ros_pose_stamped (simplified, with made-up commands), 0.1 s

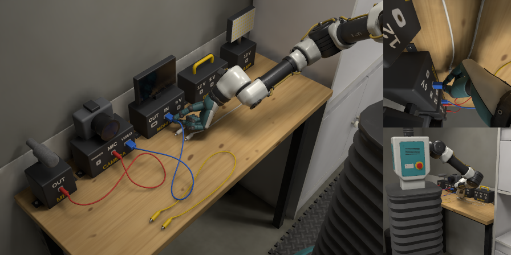R 421 -556 53, 92 -37 -15, -6 23 -97, 0, tips 13 42 124, 16 55 126, 7 44 67, -10 41 60, -21 40 54. Base. Camera 906 370 1018, -36 -62 -69, -87 49 1
pose: {position: {x: 0.4207, y: -0.5560, z: 0.0529}, orientation: {x: -0.361, y: 0.666, z: -0.505, w: 0.413}}
gripper: {position: 0.0000}
thumb: {thumb_x: 0.0132, thumb_y: 0.0417, thumb_z: 0.1241}
index: {index_x: 0.0161, index_y: 0.0552, index_z: 0.1258}
middle: {middle_x: 0.0068, middle_y: 0.0442, middle_z: 0.0674}
ring: {ring_x: -0.0097, ring_y: 0.0413, ring_z: 0.0603}
little: {little_x: -0.0212, little_y: 0.0402, little_z: 0.0545}
base: {forward: 0.0000, left: 0.0000, turn_left: 0.000}

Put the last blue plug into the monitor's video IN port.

pose: {position: {x: 0.4214, y: -0.5531, z: 0.0533}, orientation: {x: -0.361, y: 0.665, z: -0.505, w: 0.414}}
gripper: {position: 0.0004}
thumb: {thumb_x: 0.0154, thumb_y: 0.0496, thumb_z: 0.1216}
index: {index_x: 0.0172, index_y: 0.0462, index_z: 0.1224}
middle: {middle_x: 0.0068, middle_y: 0.0442, middle_z: 0.0675}
ring: {ring_x: -0.0097, ring_y: 0.0413, ring_z: 0.0608}
little: {little_x: -0.0209, little_y: 0.0402, little_z: 0.0543}
base: {forward: 0.0000, left: 0.0001, turn_left: 0.000}
